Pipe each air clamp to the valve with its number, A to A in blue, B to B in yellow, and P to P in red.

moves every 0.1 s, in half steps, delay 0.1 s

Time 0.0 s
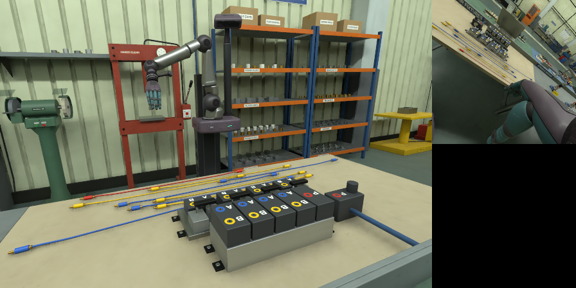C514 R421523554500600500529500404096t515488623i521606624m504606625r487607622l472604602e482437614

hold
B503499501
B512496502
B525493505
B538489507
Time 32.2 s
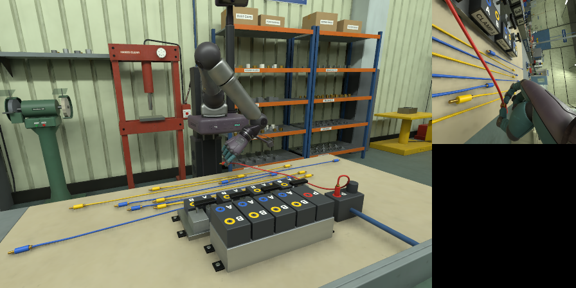C514 R509577480451585520458497409001t519537606i520561608m507545561r490543555l478542550e487466479

R518444475479506468500
R520448475484506475500
R516458478490504484500
R510474487495502491500
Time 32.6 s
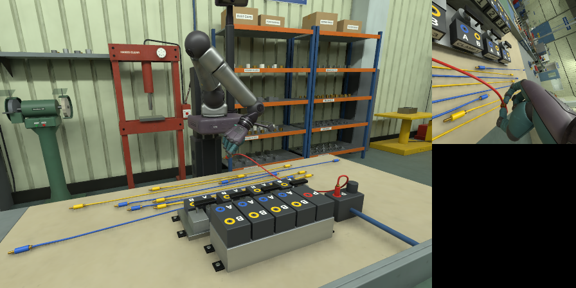C514 R512569475465593513454495411001t519537606i520561608m507545561r490543555l478542550e480458486

hold
hold
hold
hold
hold
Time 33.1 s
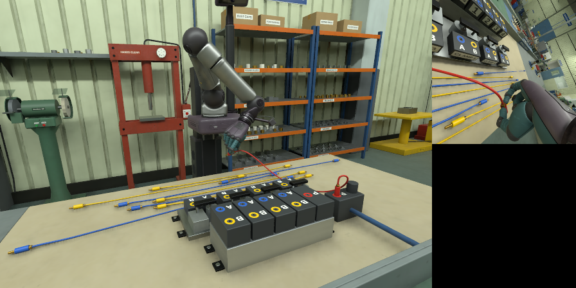C514 R513567474467594512454495412001t519537606i520561608m507545561r490543555l478542550e479456488

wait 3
R510478498498500500500
R523452494496500497500
R540422488495502493500e494456541
R549402485494502489500e489448555
R555388484492504487500e486446563
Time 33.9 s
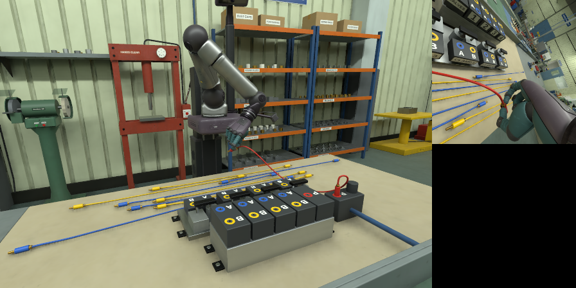C514 R518559473469595510453494412001t519537606i520561608m507545561r490543555l478542550e479450493

R557382483490504484500e489446567
R559380483488504484500e492452564
R559378483488504484500t503518488i502482488m500500501r500500501l500500501
R562380481488502484500t503521485i503479486
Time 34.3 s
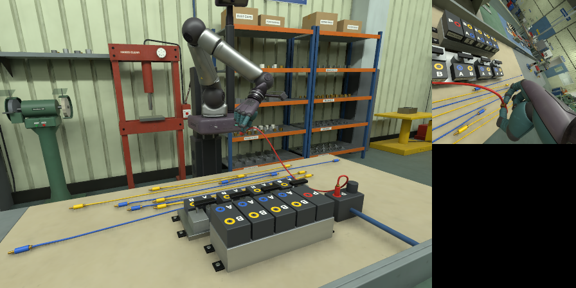C514 R528540469478597505451493413001t519537606i520561608m507545562r490543555l478542550e477442504

R566384480491502482500t504524482i504477483
R575392475491502482500t504526480i505475481
R584402469491504482500t504529476i507473478
R595420460488504484500t504530474i507472477
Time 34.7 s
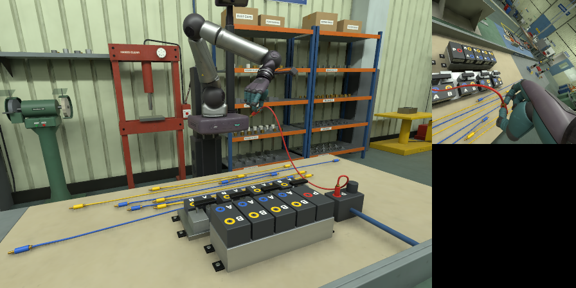C514 R540521465487599499449493415001t519537607i518561608m507545562r490543556l478542551e479438510

R605436452488504484500i507471477
R614458447488502484500t504529476i507472478
R616474443488504484500t503525480i506475482m500500499r500501498l500500499
R618488442488504484500t503522483i505478485
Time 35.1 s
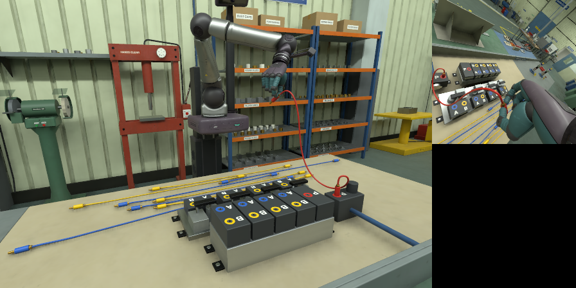C514 R558510457496600494446493416000t519538607i518561608m507545562r490543556l478542551e490441502

R618496442489504482500t503524481i506476483r500500499e584550440
R618500442489502482500t503527478i506474480l501500500
R619500440487502482500t504529475i507472478m500500501r500500501l501500501
R617500439487502482500t504530473i507471476
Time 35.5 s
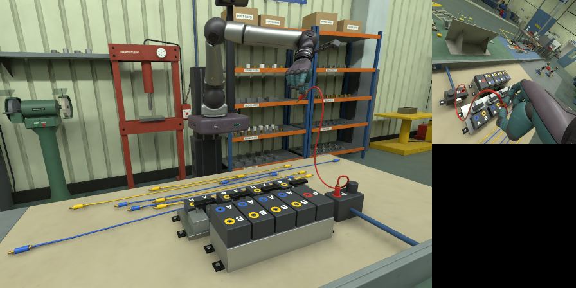C514 R581510445506599487443493418000t519538607i518561608m507545562r490543555l478542550e505450493

R619500440487504482500
R619500440489504482500
R619502440488504484500
R617506437488502484500
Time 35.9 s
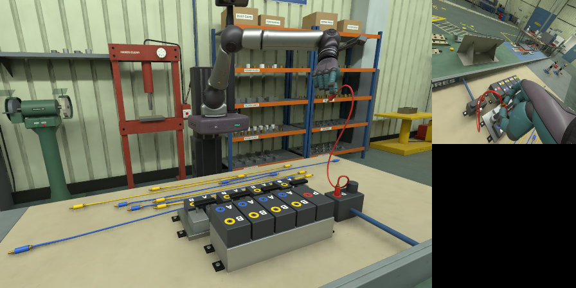C514 R602510434515597481441493420000t519538607i518561608m507545562r490544556l478542551e522459490

R611516438487502482500
R588544445487502482500
R557574456487504482500
R505594470487504482500
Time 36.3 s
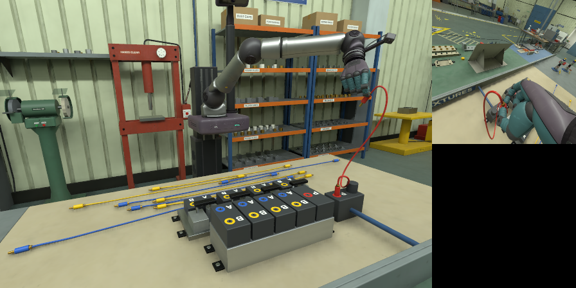C514 R618514425523594475439494421000t519538607i518561608m507545562r490544556l478542551e537470489

R456600481487504482500
R412586480489502482500
R386568476489502482500t504528475i507471477e389480460
R376548466491502482500t503525480i506474481m500500499
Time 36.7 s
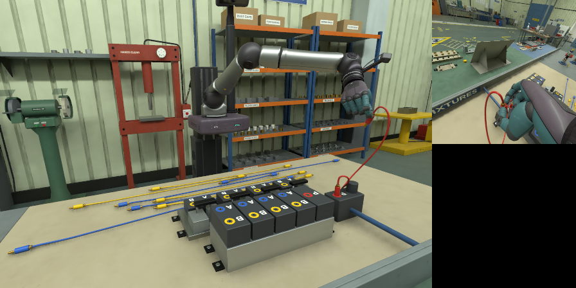C514 R612530421531589467437494423000t519538607i518561608m507545562r490544556l478542551e524470483

R372534462490504484500t502521484i505477485r500500499
R371522456490504484500t502518487i504481488l500500499
R372516454490504484500t501515490i503484491
R372516450490504484500
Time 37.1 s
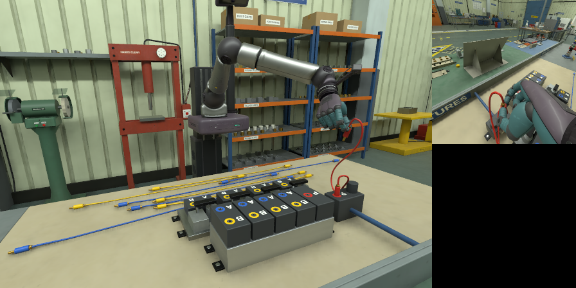C514 R591536414539584461435495424000t519538607i518561608m507545562r490543555l478542550e506465481

R373520446490502484500m500500501l501500501e399490498
R380528439488502484500i500484490r500500501e408506494
R389538430488504484500
R411554421488504484500
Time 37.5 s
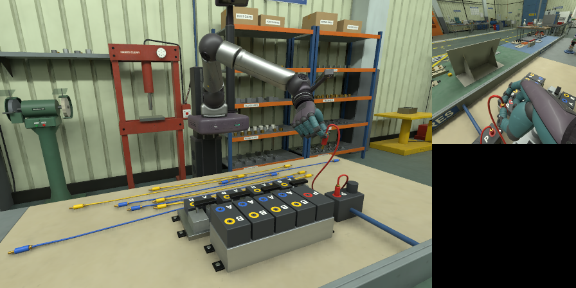C514 R571539404546577456433497426000t518538606i520561608m507545562r490543555l478542551e490465480

R430568416490504484500
R453580426494502489500
R467582440t503519488i503481488
R483572465496500497500t504522484i504479485
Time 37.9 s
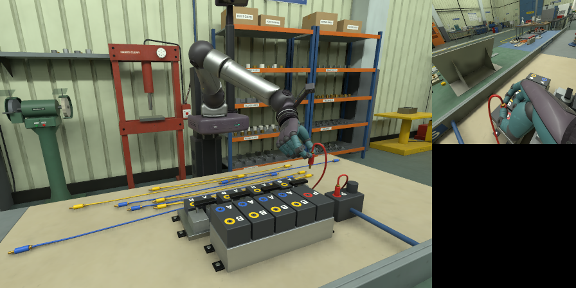C514 R560551390551571452432499427001t518537607i519560608m507545562r490543556l478542551e485474475

R492556485t504522485
R496534497t503519488i503481488r500500499
Rt502516490i503484491e497518493
hold
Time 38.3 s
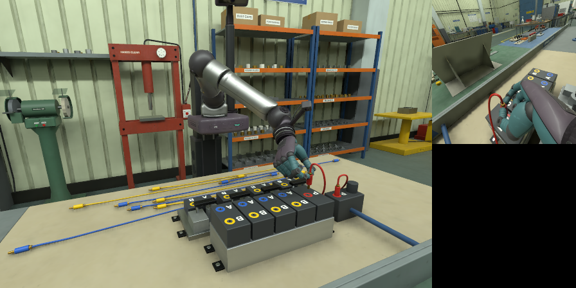C514 R559560387551570451432498427001t519537607i519560608m507545562r490543556l478542551e486480473

hold
hold
hold
hold
R498504502492494499500
